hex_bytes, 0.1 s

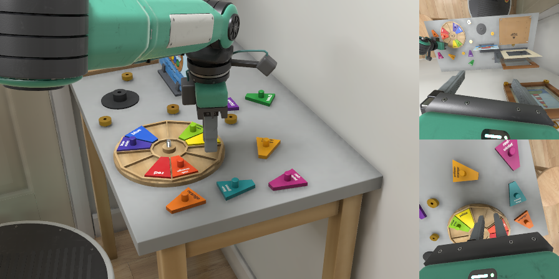R -12 530 828, -2 100 0, 8 0 -100, 23. L -58 75 1181, 0 100 0, -13 0 99, 110. Camera 1383, -1 54 84, 100 2 0

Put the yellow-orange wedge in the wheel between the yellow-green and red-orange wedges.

91A7987FC7FE7FE7E5CB7800800800800800800000
